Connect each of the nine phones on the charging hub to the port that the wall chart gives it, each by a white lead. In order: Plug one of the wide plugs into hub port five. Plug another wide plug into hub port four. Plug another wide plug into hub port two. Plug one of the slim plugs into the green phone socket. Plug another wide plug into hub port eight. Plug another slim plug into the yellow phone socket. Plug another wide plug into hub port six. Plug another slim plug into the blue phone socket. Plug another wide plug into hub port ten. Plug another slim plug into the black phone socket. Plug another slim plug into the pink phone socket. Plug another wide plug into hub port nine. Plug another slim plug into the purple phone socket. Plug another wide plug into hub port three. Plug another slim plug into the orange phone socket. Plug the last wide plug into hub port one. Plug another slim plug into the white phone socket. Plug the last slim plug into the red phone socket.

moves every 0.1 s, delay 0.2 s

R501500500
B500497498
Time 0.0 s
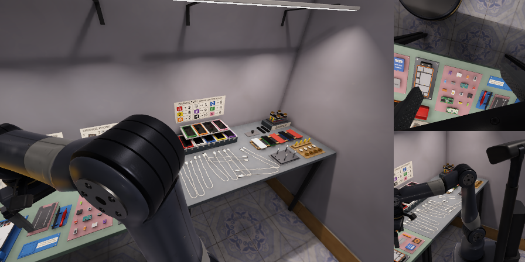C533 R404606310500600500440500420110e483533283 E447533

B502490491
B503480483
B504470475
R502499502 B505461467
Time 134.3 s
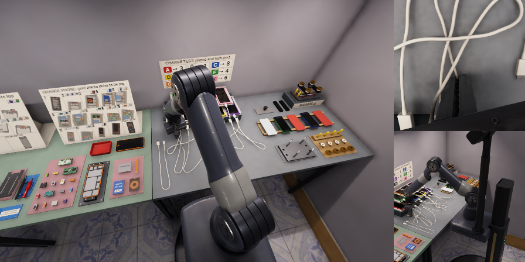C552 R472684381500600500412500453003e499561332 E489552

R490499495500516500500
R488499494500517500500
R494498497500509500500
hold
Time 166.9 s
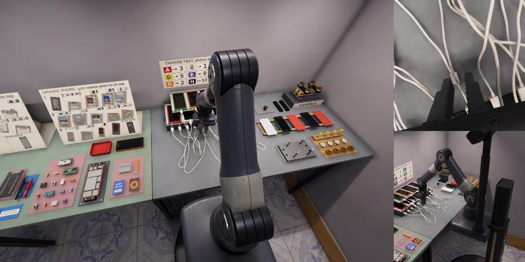C552 R508674383500600500400500494018e520550330 E489552

R499512499
R500514499
R500510499
hold
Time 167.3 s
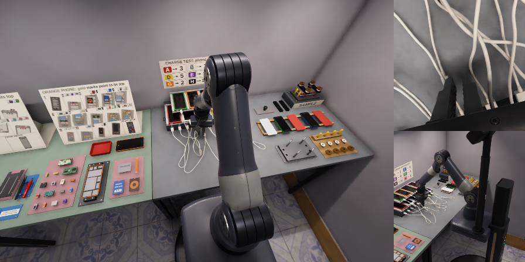C552 R506679384500600500400500496012e519553333 E489552

hold
hold
R507499500500500500507
R512499500
R514499499
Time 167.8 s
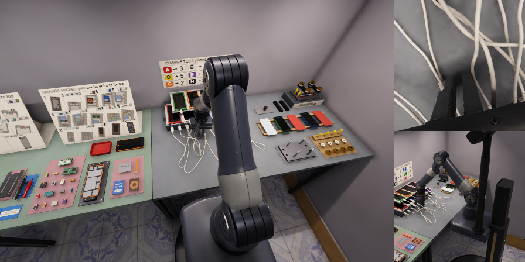C552 R506681384500600500400500496012e518555334 E489552

R513500499
R509500500
hold
hold
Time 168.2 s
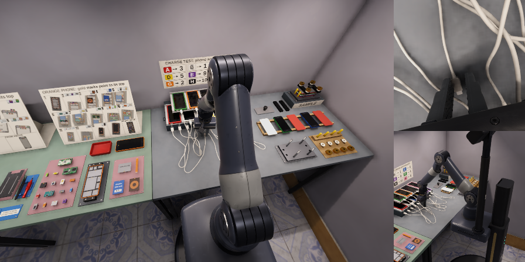C552 R512681384500600500400500496019e522554334 E489552

R500499499
hold
R501499499
R501500500
R501504500
R501509499
R501507499
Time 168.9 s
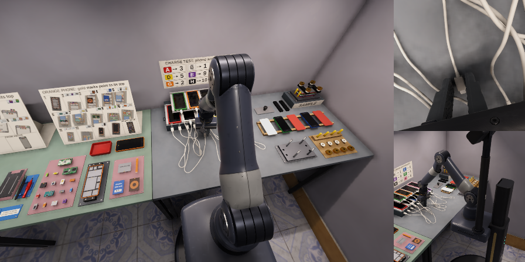C552 R512681384500600500400500496019e522554334 E489552

hold
hold
R501500499500500500481
hold
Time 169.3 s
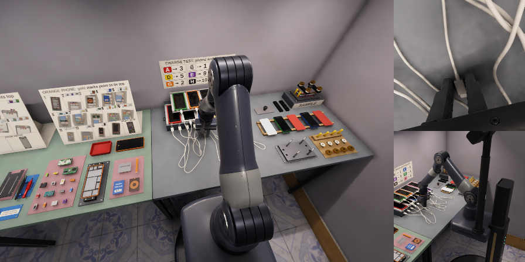C552 R512684384500600500400500496019e522556336 E489552

hold
hold
R500497500
R500492500
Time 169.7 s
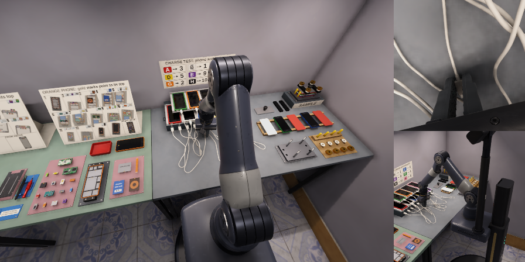C552 R512684384500600500400500496011e522556336 E489552

R497490499
R491492499
R490486499
R495472499
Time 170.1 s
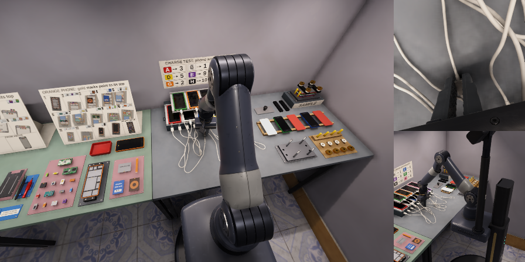C552 R511681384500600500400500496011e521554334 E489552

R500459499
R501452499
R500454499
R499461500500498500500
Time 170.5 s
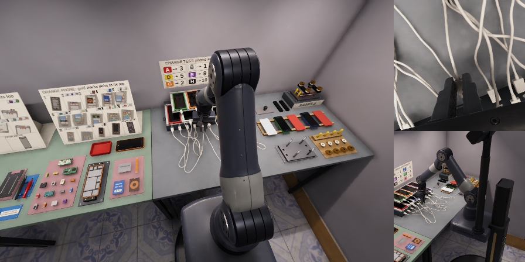C552 R509665384500600500400500496011e522546325 E489552

R494470500500497500500
R485480501500497500500
R474489502500497500500
R464496503499497500500
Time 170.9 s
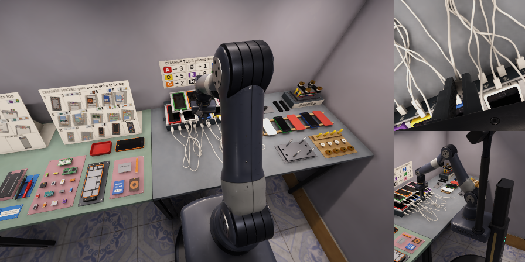C552 R507652384500600500400500493011e522541319 E489552

R457499504500496500500
R452500505500496500500
R453500505500496501500
R457500504500496501500
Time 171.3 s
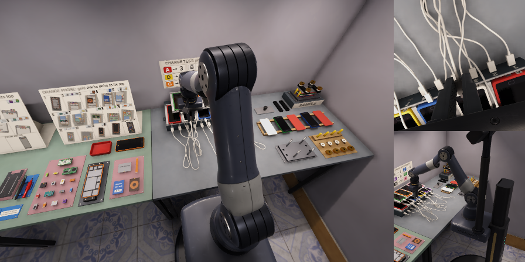C552 R487650386501600500401501487011e513544321 E489552

R466504502500496501500
R476511502500497500500
R486521501500498500500
R494530500
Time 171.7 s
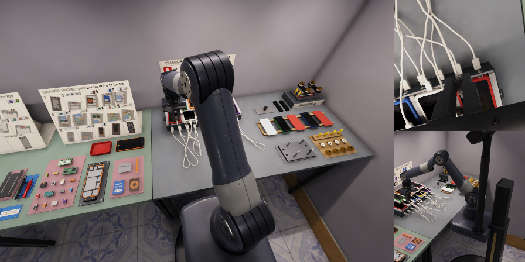C552 R471653387500600499402500481011e505549324 E489552

R500533500501499501500
R501532499
R501524499
R501510499
